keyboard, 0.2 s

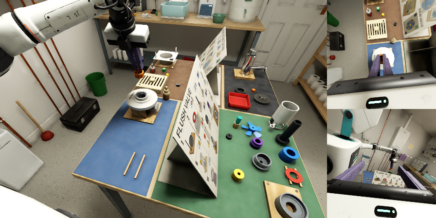R 258 72 32, -84 7 53, 50 -27 82, 128. L -99 287 546, 8 93 36, 97 0 -23, 10. Base. Camera 525, 0 69 73, 100 0 0

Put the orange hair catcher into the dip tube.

L> f41 x10
